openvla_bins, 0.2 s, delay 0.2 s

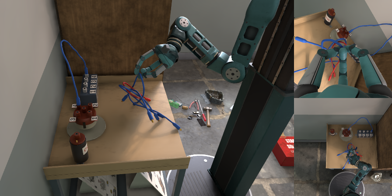R -26 -91 887, -81 58 5, -45 -68 58, 6, tips 0 -9 152, 10 6 154, 12 -7 130. Base. Camera 705, 5 -79 -62

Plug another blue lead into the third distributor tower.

129 118 117 118 127 130 0 128 128 128 128 128 128 128 128 128 128 128 128
